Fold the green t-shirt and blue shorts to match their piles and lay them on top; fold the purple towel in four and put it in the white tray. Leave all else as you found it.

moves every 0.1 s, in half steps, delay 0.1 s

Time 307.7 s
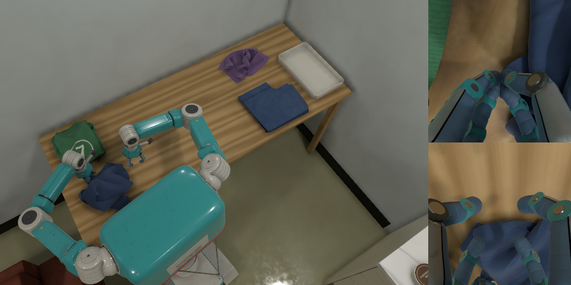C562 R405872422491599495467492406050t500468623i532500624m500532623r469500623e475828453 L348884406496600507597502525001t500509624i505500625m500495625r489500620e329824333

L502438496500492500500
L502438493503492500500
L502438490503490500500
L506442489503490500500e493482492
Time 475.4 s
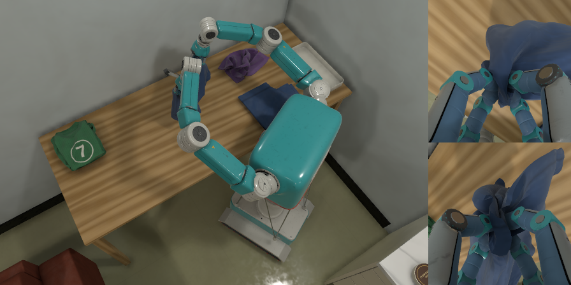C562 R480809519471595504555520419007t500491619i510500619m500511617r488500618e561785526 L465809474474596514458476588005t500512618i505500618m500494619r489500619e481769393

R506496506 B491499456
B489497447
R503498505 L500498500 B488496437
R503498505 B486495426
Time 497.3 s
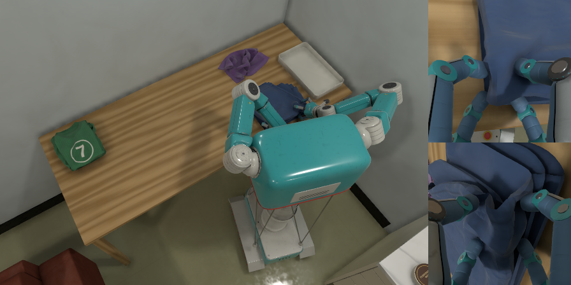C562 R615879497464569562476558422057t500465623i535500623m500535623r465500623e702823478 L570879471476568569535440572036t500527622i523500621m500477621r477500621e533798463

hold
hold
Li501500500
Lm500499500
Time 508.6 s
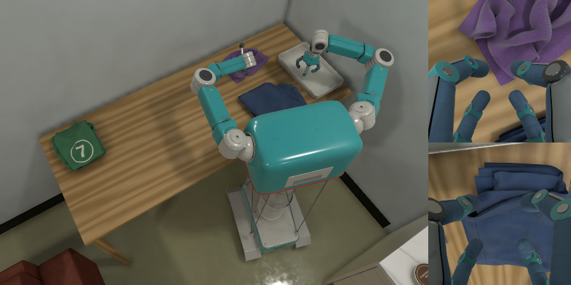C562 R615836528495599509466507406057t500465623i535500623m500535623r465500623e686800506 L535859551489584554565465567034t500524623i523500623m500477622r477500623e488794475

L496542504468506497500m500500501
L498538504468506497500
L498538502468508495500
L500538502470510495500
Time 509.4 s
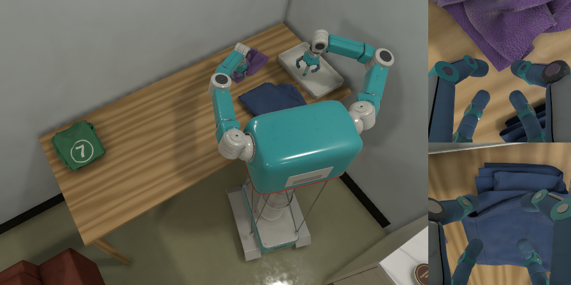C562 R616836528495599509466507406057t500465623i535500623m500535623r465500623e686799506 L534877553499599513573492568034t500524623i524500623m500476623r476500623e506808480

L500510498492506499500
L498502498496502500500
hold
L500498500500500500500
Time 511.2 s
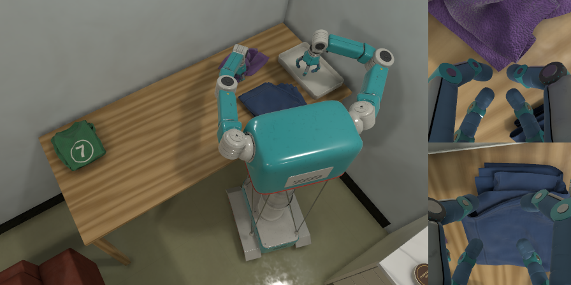C562 R616836528495599509466507406057t500465623i535500623m500535623r465500623e686799506 L534881551500600507583496556020t500518621i517500621m500484621r483500621e513812480

L501516492498526500500
L500516496498524500500
L500518496500516500500
L500518496500508502500
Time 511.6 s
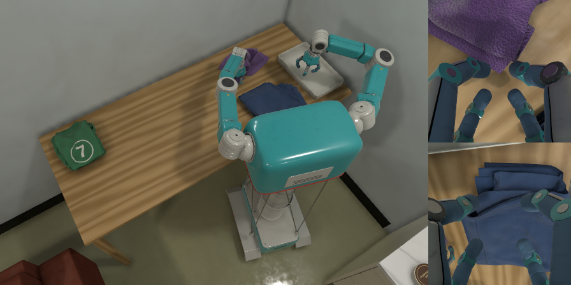C562 R616836528495599509466507406057t500465623i535500623m500535623r465500623e686799506 L534886550501600505592497540030t500522623i521500623m500479623r479500623e513815479

L500518498
L502516500500502500500
L502512500
L500508500500502500500
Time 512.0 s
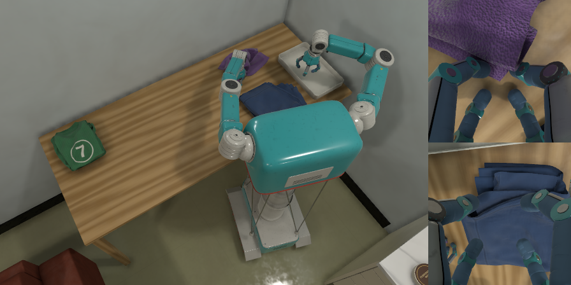C562 R616836528495599509466507406057t500465623i535500623m500535623r465500623e686799506 L534890550501600505593498538030t500522623i521500623m500479623r479500623e517818479

hold
hold
hold
Lt500501500i502500501
Lt500496500i497500501m500504500r504500500
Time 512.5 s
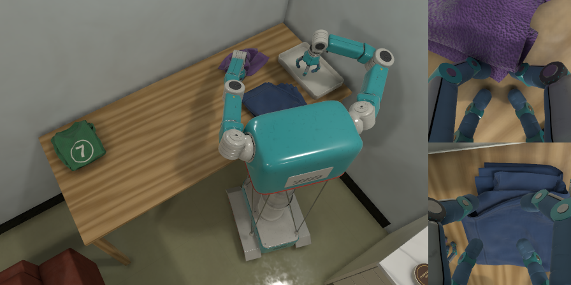C562 R615836528495599509466507406057t500465623i535500623m500535623r465500623e686799506 L534890550501600505593498537029t500521623i520500623m500479623r479500623e522819478

Lt500495500i496500500m500505500r505500500
L500502496500500500500i496500500m500505500r505500500
Lt500495500i495500500m500505500r505500500
Lt500496500i496500500m500505500r505500500
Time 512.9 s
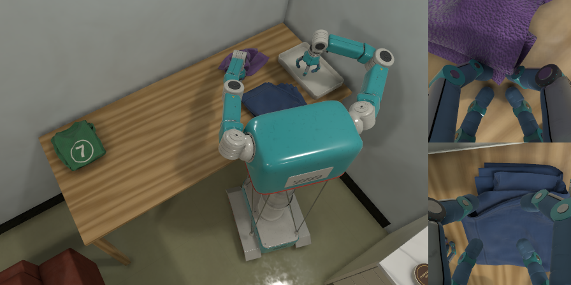C562 R616836528495599509466507406057t500465623i535500623m500535623r465500623e686799506 L534890550501600505593497537020t500516623i517500623m500483623r483500623e521819479

Lt500496500i496500500m500505500r506500500
Lt500496500i495500500m500506500r506500500
Lt500496500m500506499r506500499
Lt500496500i495500500m500506499r506500499
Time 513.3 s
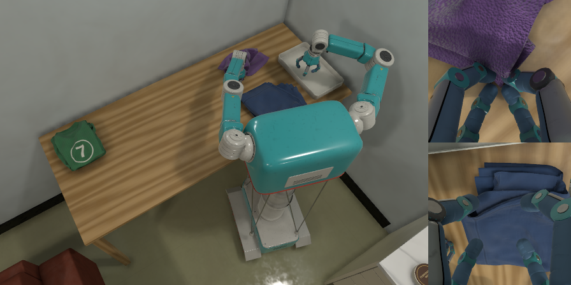C562 R616836528495599509466507406057t500465623i535500623m500535623r465500623e686799506 L534890550501600505593497537009t500511623i513500623m500489624r489500624e520819479

Lt500496500i495500500m500506499r506500499
Lt500496500i499500500m500505500r506500500
Lt500495500m500505500r507500500
Lt500495500m500507502r509500501
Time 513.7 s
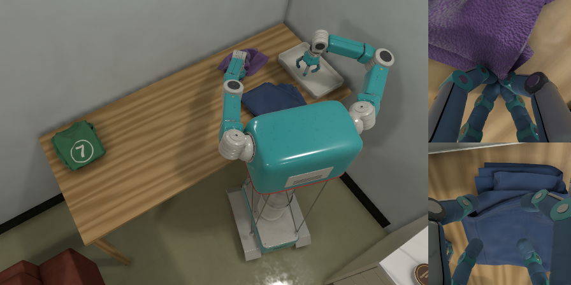C562 R616836528495599509466507406057t500465623i535500623m500535623r465500623e686799506 L534890550501600505593497537001t500508624i512500624m500493624r492500625e520819479

Lt500494500m500508501r506500500
Lt500493499m500508499r502500497
Lt500491495i490500495m500516492r515500492
Lt500477483i471500480m500538474r538500473
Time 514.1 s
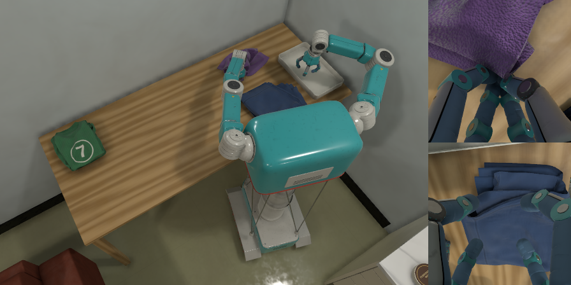C562 R616836528495599509466507406057t500465623i535500623m500535623r465500623e686799506 L534890550501600505593497537000t500505626i511500623m500494628r493500628e520818479

Lt500468470i461500462m500549450r552500451
Lt500466467i461500457m500552441r554500441
L500510498i462500458r554500440
Li462500459
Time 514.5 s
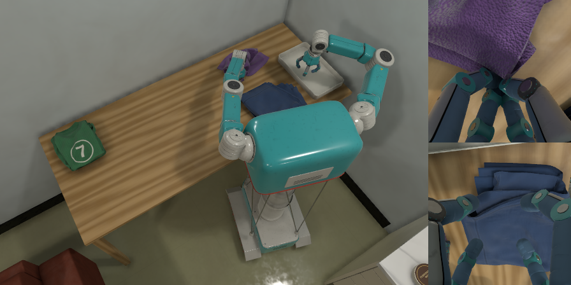C562 R616836528495599509466507406057t500465623i535500623m500535623r465500623e686800506 L534890550501600505593497537000t500503623i506500621m500496627r495500628e520818479

hold
Le518508496
hold
L500510498
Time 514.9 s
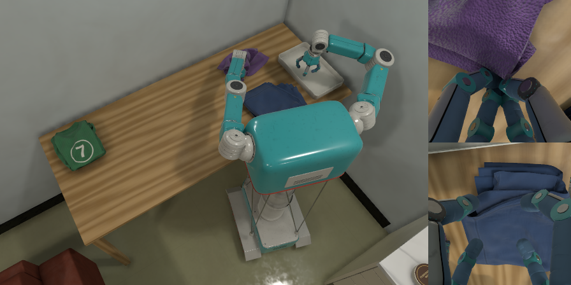C562 R616836528495599509466507406057t500465623i535500623m500535623r465500623e686799506 L534890550501600505593498537000t500503623i506500621m500496627r495500628e524819478

hold
hold
L500510500
hold
Le508506495
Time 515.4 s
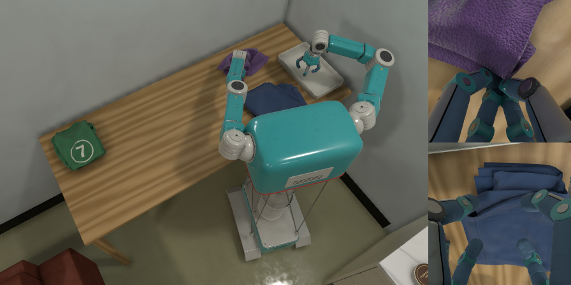C562 R616836528495599509466507406057t500465623i535500623m500535623r465500623e686799506 L534890550501600505593498537000t500503623i506500621m500496627r494500628e525819478

hold
hold
Le486504497
hold
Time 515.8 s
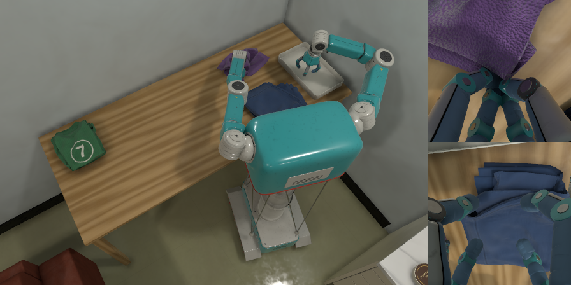C562 R616836528495599509466507406057t500465623i535500623m500535623r465500623e686800506 L534890551501600505593498537000t500503623i506500621m500496627r495500628e526819478

hold
hold
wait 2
L500502502502500500500e476498500
L498492502e454488502
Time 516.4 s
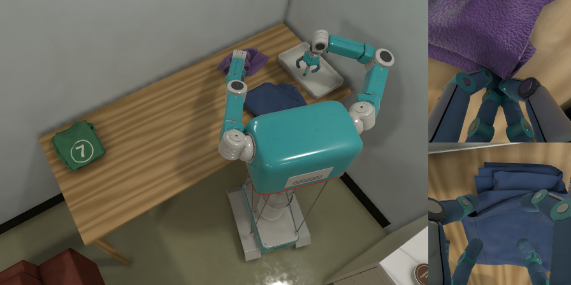C562 R616836528495599509466507406057t500465623i535500623m500535623r465500623e686800506 L534890551500600505593498537000t500503623i506500621m500496627r495500628e524819478

L496478498504500502500e431476504
L495464492506498503500
L493458489508498503500
L489460487506500505500
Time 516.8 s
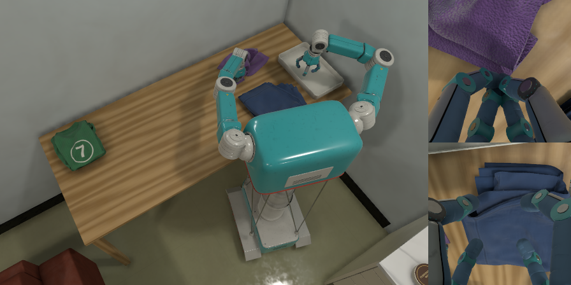C562 R616836528495599509466507406057t500465623i535500623m500535623r465500623e686799506 L533885550499600508593498537000t500503623i506500621m500497627r494500628e511814479

L485464487506500505500
L481468482508500503500
L476470478508500503500t500474478i469500473m500536458r539500457
L472474475506500505500
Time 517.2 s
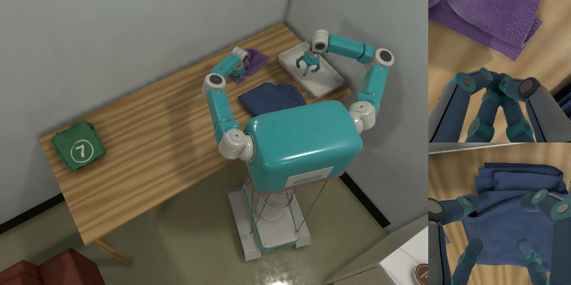C562 R616836528495599509466507406057t500465623i535500623m500535623r465500623e686799506 L530878547496599514593499537000t500503623i506500621m500497627r494500628e499807478

L470478473506500505500t500475479i470500473m500536459r538500458
L470482473506500503500t500475478i470500472m500536460r538500459
L474488478504500502500t500481485i477500482m500530473r531500472
L481494482502500502500t500487491i485500490m500521483r523500482
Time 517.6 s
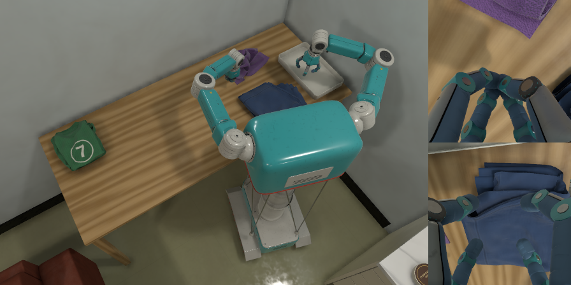C562 R615836528495599509466507406057t500465623i535500623m500535623r465500623e686799506 L523874542494598518593499537000t500502622i506500621m500495625r494500625e487802475

L493496491502500502500t500494496i495500497m500511492r513500491
Lt500498499i501500500m500505496r507500496
L500496498r507500496
Lt500498498m500506496
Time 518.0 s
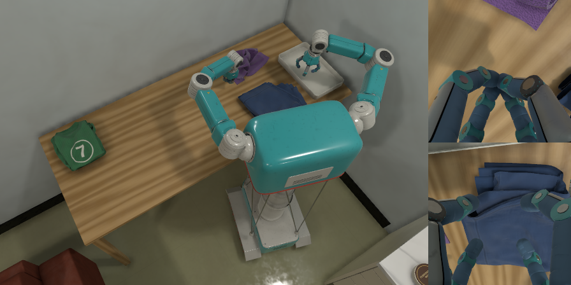C562 R616836528495599509466507406057t500465623i535500623m500535623r465500623e686799506 L521874540492598519593500537000t500504623i509500622m500493624r492500625e484801474

Lt500498498i499500499m500506496r507500495
L506498503498496498500t500505500i504500501m500499499r500500498
L511500507498490496500t500517501i515500502m500486500r487500499
L517504510496484496500t500524501i521500502m500477500r479500500
L523506512495480493500t500520500i517500501m500479500r480500500
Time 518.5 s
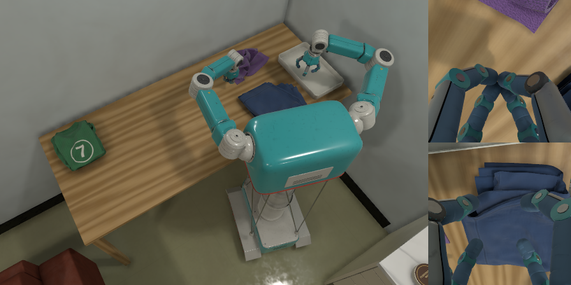C562 R616836528495599509466507406057t500465623i535500623m500535623r465500623e686799506 L522874541493598518592499540006t500510623i514500622m500491623r489500624e486801474

L527508514493476493500r487500500
L529508517493474493500t500503500i503500500m500494500r495500499
L529508517495474493500m500498500
L529506517495474492500i499500500
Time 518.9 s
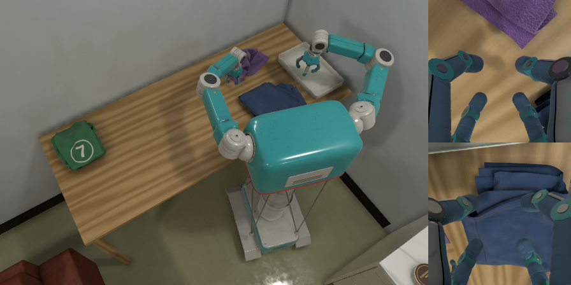C562 R616836528495599509466507406057t500465623i535500623m500535623r465500623e686799506 L528876545495599512583497555045t500529623i530500623m500471623r471500624e494805477

L527506516495476492500m500501500r501500500
L527506516495478493500t500499500i499500500
L521504512494482495500i499500500
L514502505496488496500
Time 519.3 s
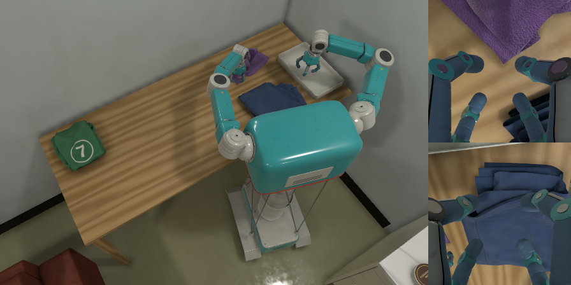C562 R615836528495599509466507406057t500465623i535500623m500535623r465500623e686799506 L534878549499600507572496570044t500529623i529500623m500471623r471500624e506809480

L506500503i499500500r501500500
hold
hold
hold
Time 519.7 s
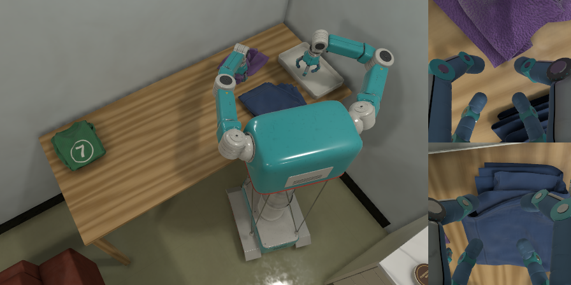C562 R616836528495599509466507406057t500465623i535500623m500535623r465500623e686799506 L536879550501600505568496573043t500528623i528500623m500472623r472500624e511810480

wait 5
R500500498 L500494498
R500506498e498516502 Le496502502
R500514498e498530502 Le492506501
R500522498e498540504 Le488510503
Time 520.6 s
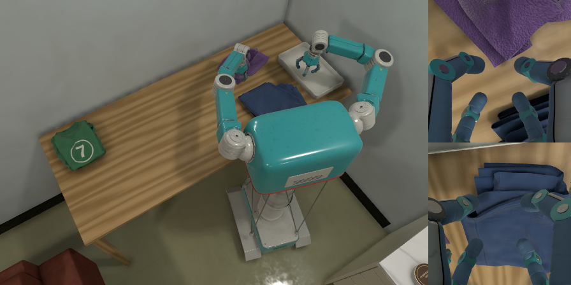C562 R615838528495599509466507406057t500465623i535500623m500535623r465500623e686801506 L536879549501600505568496573043t500528623i528500623m500472623r472500623e510810480

R502528498e498542504 L500494500e486510505
R500532498e498546504 Le484514505
R500532500e498548504 Le486514503
R500534498e498546504 Le486514503
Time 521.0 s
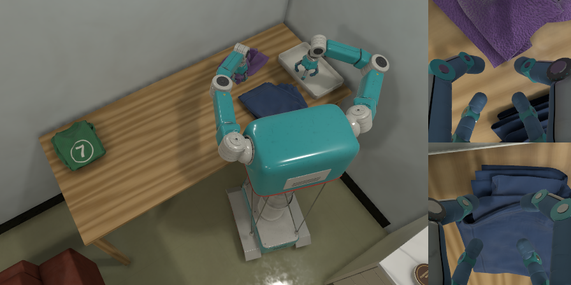C562 R615845528495599509466507406057t500465623i535500623m500535623r465500623e685810507 L536879550501600505568496573043t500528623i528500623m500472623r472500623e507813481

R500532498e498544504 Le488516503
R502530498e498542504 L500498498e490516503
R500522498e498534504 L502496498e494510503
R500516496e498526502 L500500498e494510501
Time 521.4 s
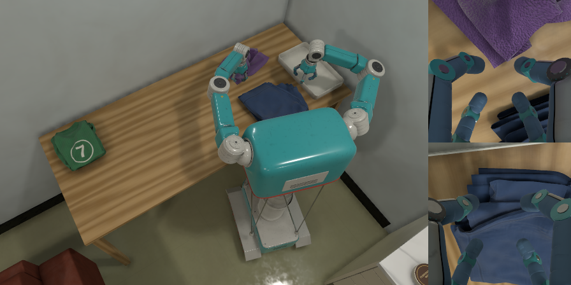C562 R616852528495599509466507406057t500465623i535500623m500535623r465500623e685819508 L536879550501600505568496573043t500528623i528500623m500472623r472500623e504816481

R500506498e498514502 L500498498
hold
hold
hold
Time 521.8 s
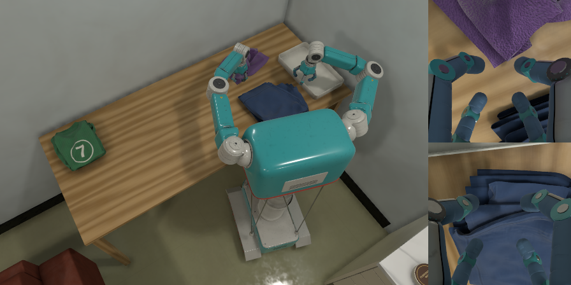C562 R616854528495599509466507406057t500465623i535500623m500535623r465500623e685823508 L536879550501600505568496573043t500528623i528500623m500472623r472500623e503817482

hold
L498498498500496500500t500498500i496500499m500504499r504500499
L494498497500492500500t500493498i489500496m500512496r512500496
L490498497500488500500t500497500i496500499m500505499r505500499
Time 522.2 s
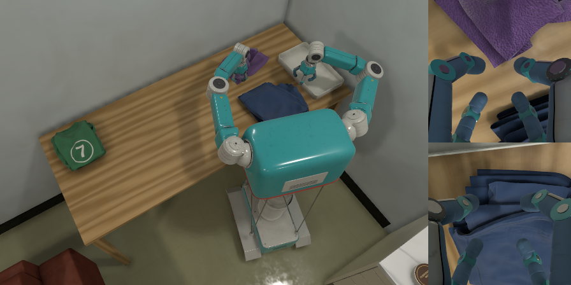C562 R616854528495599509466507406057t500465623i535500623m500535623r465500623e685823508 L535879549501600505566496575040t500527623i526500623m500474623r474500623e503817482

L488500497500484500500t500500501i502500501m500499501r498500501
L484502497500478498500t500502501m500495502
L482504496498474498500
L484506497498472498500
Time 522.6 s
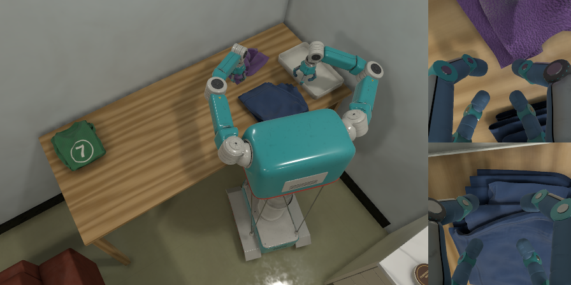C562 R616854528495599509466507406057t500465623i535500623m500535623r465500623e685823508 L532880549501600505555495583036t500525623i525500623m500475623r475500623e501817481

L486508497500470500500
L488510499500470500500
L490510499498472498500
L496516500498476498500
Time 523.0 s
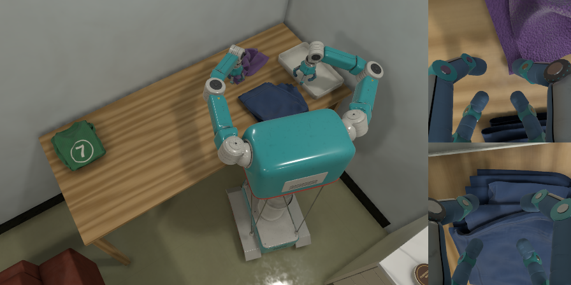C562 R616854528495599509466507406057t500465623i535500623m500535623r465500623e685823508 L529882549501600504536496593038t500525623i526500623m500474623r475500623e500818481

L498520500500480500500
L498524500500484500500
L500524502498488498500
L506516503498492498500
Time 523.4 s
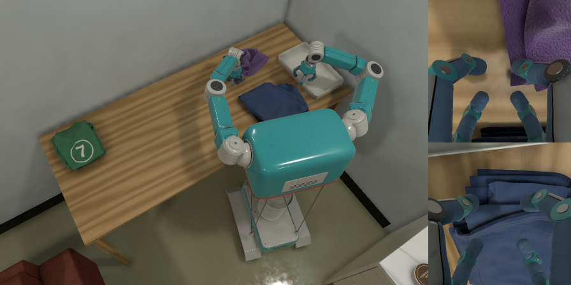C562 R616854528495599509466507406057t500465623i535500623m500535623r465500623e685823508 L529887549501600503522496597038t500525623i526500623m500474623r475500623e500821481

L512506505500496500500
L519500510
L521500512
L513502507
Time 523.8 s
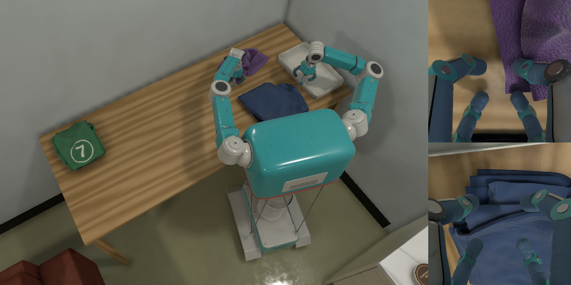C562 R616854528495599509466507406057t500465623i535500623m500535623r465500623e685823508 L532889551501600503519497598038t500525623i526500623m500474623r475500623e506823482

L504504500
L500506498500498500500
L500508498
hold
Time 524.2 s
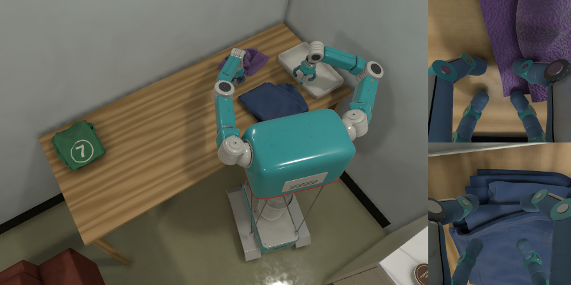C562 R616854528495599509466507406057t500465623i535500623m500535623r465500623e685823508 L533890552501600503519497598037t500525623i526500623m500474623r475500623e510825482

Lt500501500
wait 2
Lt500496500i495500500m500505500r504500500
hold
Lt500496500m500505500
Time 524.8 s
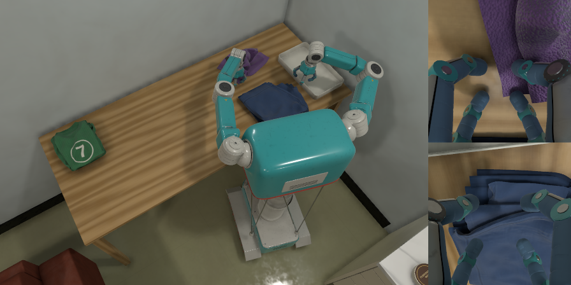C562 R616854528495599509466507406057t500465623i535500623m500535623r465500623e685823508 L533891552502600503519497598034t500524623i524500623m500476623r476500623e510825482

L498506498t500496500i495500500m500505500r503500501
Lt500496500i495500500m500505500r503500501
Lt500496500i495500500m500505500r504500501
Lt500495500i495500500m500505500r504500500
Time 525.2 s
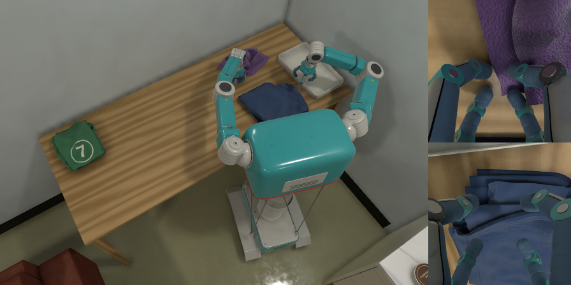C562 R616854528495599509466507406057t500465623i535500623m500535623r465500623e685823508 L533891552502600503519496598024t500520623i518500623m500482623r479500623e510825482

Lt500495500i495500500m500506500r499500500
Lt500495500i495500500m500506500r499500500
Lt500495500i494500500m500506500
Lt500500499i494500500m500506500
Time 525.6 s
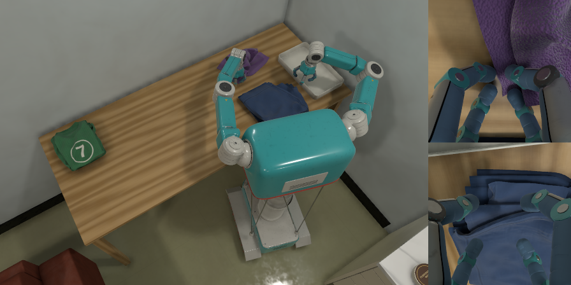C562 R616854528495599509466507406057t500465623i535500623m500535623r465500623e685823508 L533890552502600504519496598015t500516624i514500624m500488624r479500623e510825482

L498506496t500500499i494500499m500506499
Li494500499m500506499
Li494500500m500507502
Lm500507502
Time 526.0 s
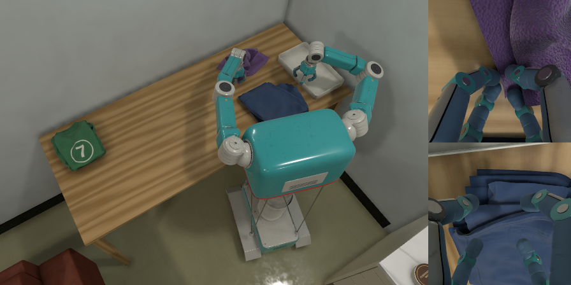C562 R616854528495599509466507406057t500465623i535500623m500535623r465500623e685823508 L533890552502600503518496598010t500517623i509500624m500493624r479500623e510825482

Li492500501m500508499
Li490500500m500506498
Lt500493497i482500492m500514493r509500496
Lt500480489i468500472m500535475r528500484
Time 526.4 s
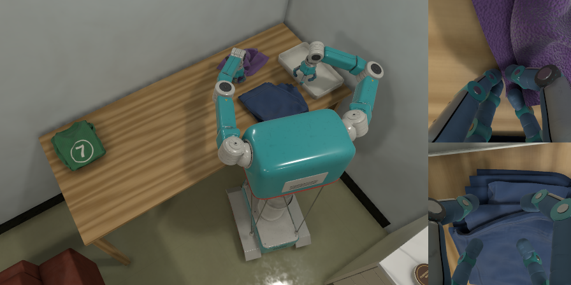C562 R616854528495599509466507406057t500465623i535500623m500535623r465500623e685823508 L533890552501600503518497598008t500516623i507500628m500495627r479500623e510825482

Lt500471479i458500449m500549451r539500469
Lt500475479i453500442m500550442r533500469
Lt500479481i451500445m500548444r529500472
Lt500505505i492500499m500502499r494500506
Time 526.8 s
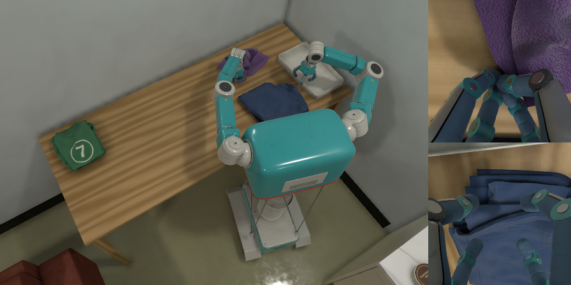C562 R616854528495599509466507406057t500465623i535500623m500535623r465500623e685823508 L532890552501600503518497598000t500505618i506500625m500500625r493500617e510825482

hold
Lm500502499
L498512498t500499502r500500502
Lt500497501r503500501
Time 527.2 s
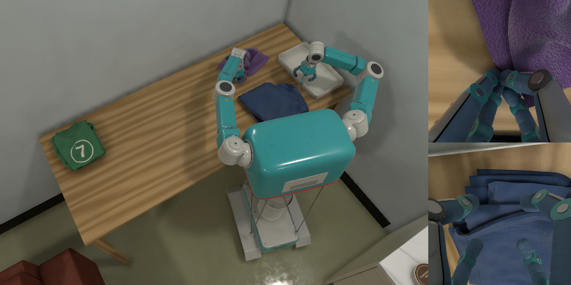C562 R616854528495599509466507406057t500465623i535500623m500535623r465500623e685823508 L533890552501600503518497598000t500510623i507500628m500497627r487500622e511825482

Lt500496501m500503499
Lt500495500i493500498r505500500
Lt500494499r506500499
Lt500493499r506500500
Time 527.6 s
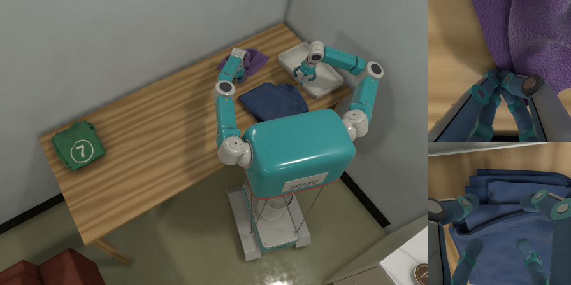C562 R616854528495599509466507406057t500465623i535500623m500535623r465500623e685823508 L533890552501600503518497598000t500506624i507500628m500495628r490500624e511825482

Lt500493499r507500500
Lr508500501
Lr510500500
Lt500485491i475500487m500524487r521500488
